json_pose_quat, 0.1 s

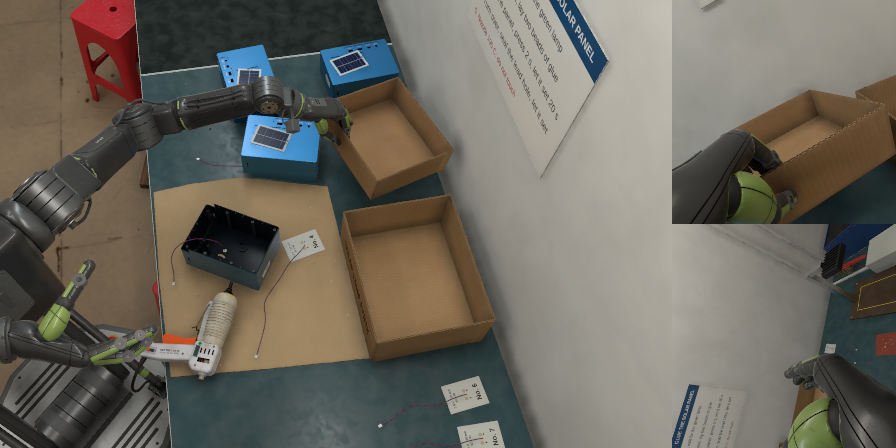R 366 118 1297, 19 98 10, 90 -13 -41, 96, tips 15 -12 123, 21 106 124, 4 106 125, -13 107 122, -28 104 102. L 311 787 883, 36 7 -93, -55 -79 -27, 0, tips 16 -40 123, 21 -55 126, 5 -53 125, -12 -50 121, -27 -51 109. Camera 756 -16 2083, -24 44 -87, 84 54 4
{"right": {"position": [0.366, 0.118, 1.297], "rotation": [0.582, -0.595, -0.308, -0.460], "gripper": 0.096, "thumb": [0.015, -0.012, 0.123], "index": [0.021, 0.106, 0.124], "middle": [0.004, 0.106, 0.125], "ring": [-0.013, 0.107, 0.122], "little": [-0.028, 0.104, 0.102]}, "left": {"position": [0.311, 0.787, 0.883], "rotation": [0.093, -0.932, 0.309, -0.164], "gripper": 0.000, "thumb": [0.016, -0.040, 0.123], "index": [0.021, -0.055, 0.126], "middle": [0.005, -0.053, 0.125], "ring": [-0.012, -0.050, 0.121], "little": [-0.027, -0.051, 0.109]}}

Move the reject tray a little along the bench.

{"left": {"position": [0.314, 0.796, 0.858], "rotation": [0.069, -0.905, 0.384, -0.171], "thumb": [0.015, -0.062, 0.114], "index": [0.019, -0.037, 0.117], "middle": [0.005, -0.048, 0.122], "ring": [-0.012, -0.047, 0.120]}}
